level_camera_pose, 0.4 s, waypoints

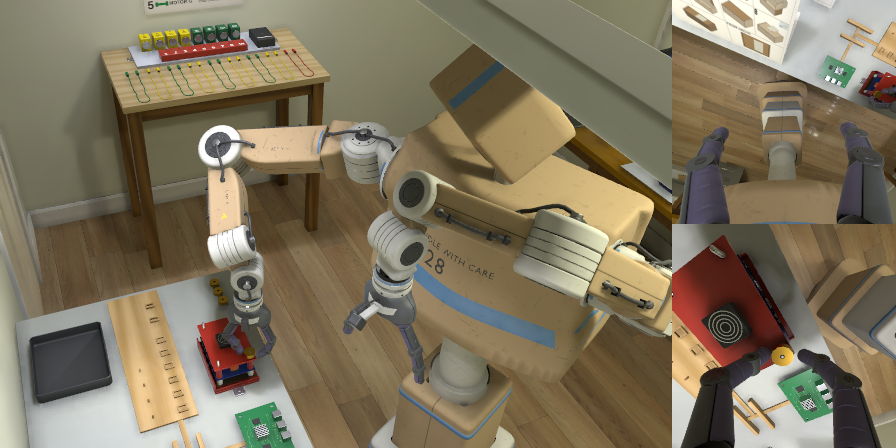R -128 1179 1018, 0 100 0, 99 0 -14, 31, tips 0 -24 146, 0 24 147. L 121 862 752, 0 100 0, -75 0 67, 126, tips 0 75 146, 0 -74 147. Base. Camera 2095, 3 62 78, 100 -5 0
R468795505500600500599500486031t500500500i500500500 L530715438500600500425500567126t500500500i500500500 B500500500

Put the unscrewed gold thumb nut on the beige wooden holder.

R468795504500600500552500415030t500501500i500501500
